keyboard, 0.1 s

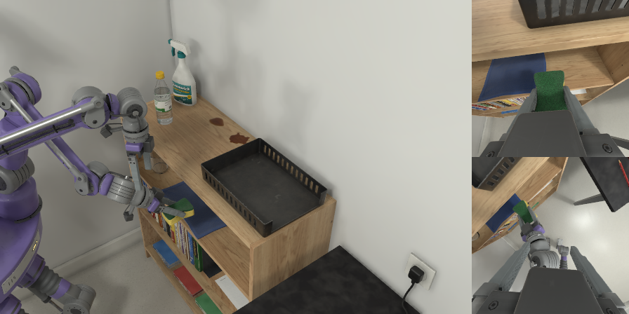R -268 892 1039, 0 100 0, -16 0 -99, 80. L -201 1134 1150, 61 70 37, 54 -1 -84, 48. Camera 1351, 0 62 78, 100 1 0

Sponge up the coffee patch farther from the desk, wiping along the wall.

L> a12 r17 w10 q1 x2
